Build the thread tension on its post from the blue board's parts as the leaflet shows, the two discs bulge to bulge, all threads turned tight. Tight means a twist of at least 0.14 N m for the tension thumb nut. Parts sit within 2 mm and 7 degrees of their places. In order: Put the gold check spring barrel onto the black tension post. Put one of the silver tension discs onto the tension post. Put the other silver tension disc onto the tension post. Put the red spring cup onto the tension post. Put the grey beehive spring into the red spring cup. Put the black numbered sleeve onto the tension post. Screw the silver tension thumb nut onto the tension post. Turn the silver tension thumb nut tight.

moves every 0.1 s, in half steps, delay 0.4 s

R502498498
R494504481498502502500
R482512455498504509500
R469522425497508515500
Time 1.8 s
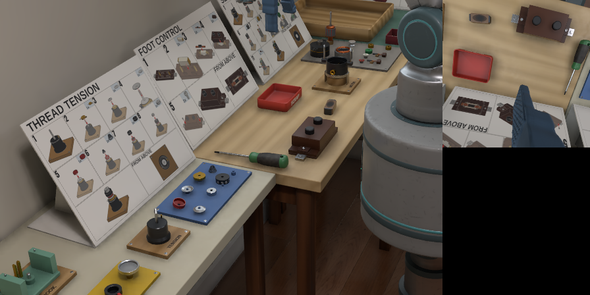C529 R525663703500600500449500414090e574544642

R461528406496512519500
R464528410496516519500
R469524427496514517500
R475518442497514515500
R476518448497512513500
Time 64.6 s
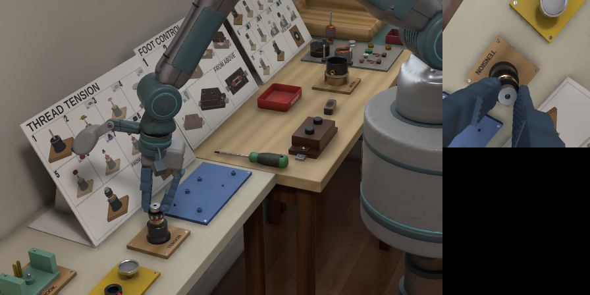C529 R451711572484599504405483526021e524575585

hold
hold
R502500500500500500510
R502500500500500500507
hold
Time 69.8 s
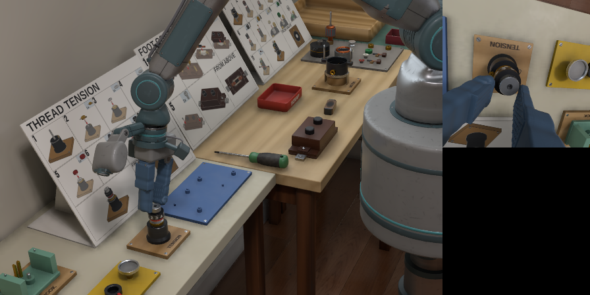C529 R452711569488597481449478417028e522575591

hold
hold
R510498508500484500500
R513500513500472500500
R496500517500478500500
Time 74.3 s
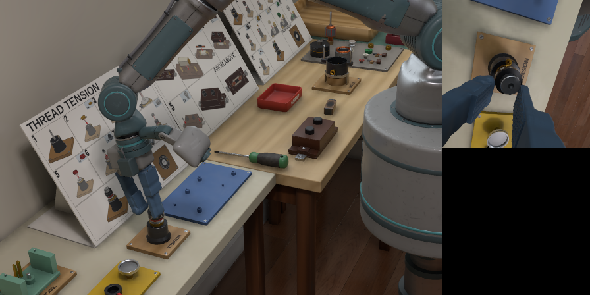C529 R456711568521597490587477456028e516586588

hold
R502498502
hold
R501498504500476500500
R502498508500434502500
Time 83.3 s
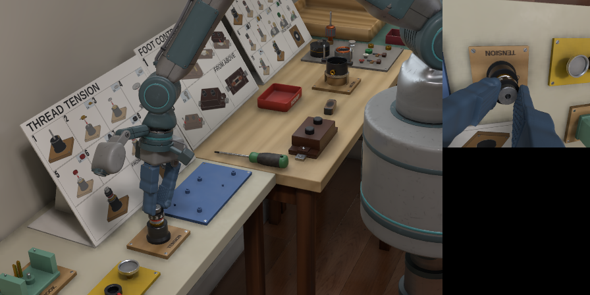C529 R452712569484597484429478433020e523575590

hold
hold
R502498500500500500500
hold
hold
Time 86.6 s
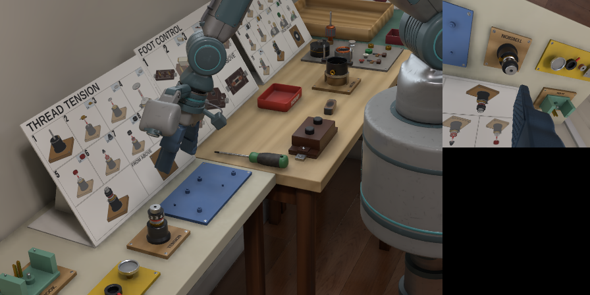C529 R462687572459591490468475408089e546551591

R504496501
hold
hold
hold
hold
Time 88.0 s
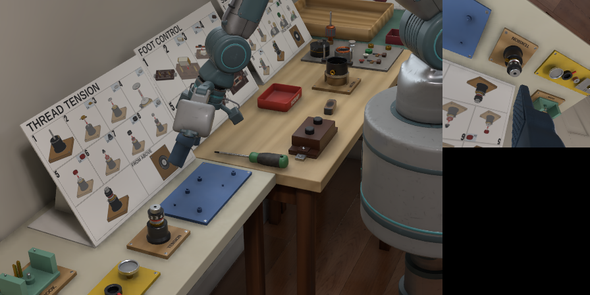C529 R467685573454588489483479404089e550548592

R537496508514480507500
R524500505509488504500
hold
R502498502
hold
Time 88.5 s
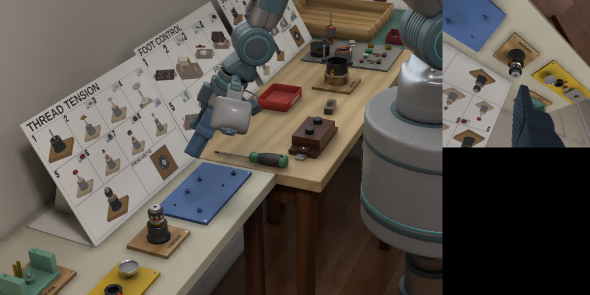C529 R477682575448585489505491401089e558544593

hold
hold
hold
hold
hold
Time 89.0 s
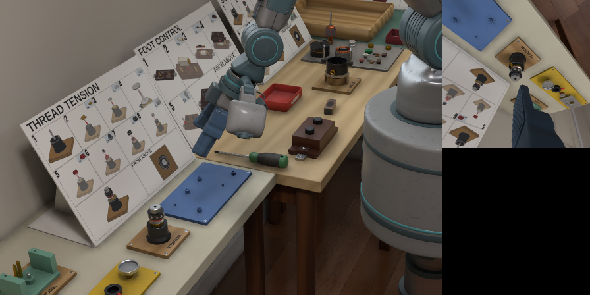C529 R478682576447584490508493401089e558544593

hold
hold
hold
hold
hold
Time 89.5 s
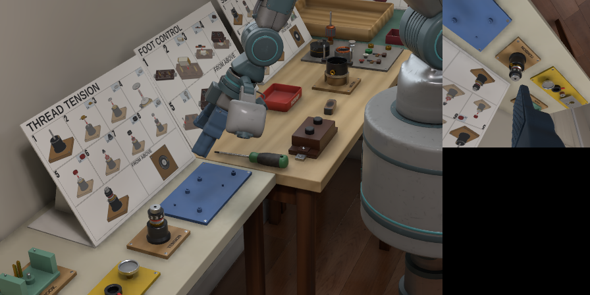C529 R478682576447584490508493401089e558544593

hold
hold
hold
hold
hold
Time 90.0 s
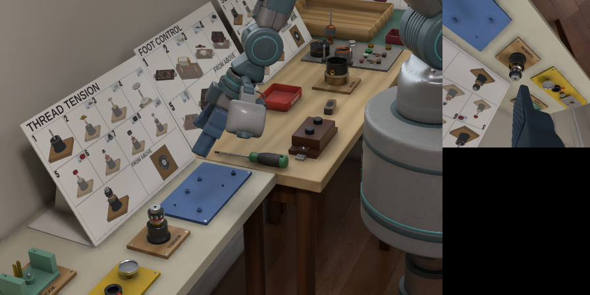C529 R478682576447584490508493401089e558544593

done
